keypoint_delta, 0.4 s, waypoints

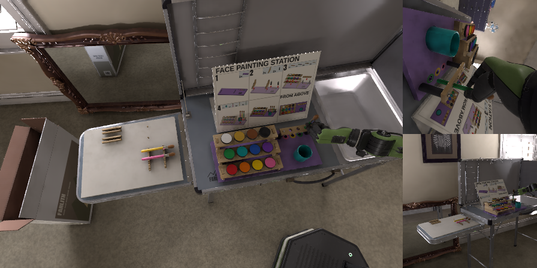R 412 781 386, -34 42 84, -93 -3 -36, 1, tips 15 35 124, 16 56 125, 6 45 63, -10 43 56. Base. Camera 1691, -2 91 41, 100 2 0

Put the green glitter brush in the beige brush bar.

R497510499506500502505500503t502516494i503485494m500500500r500500500 B500500500
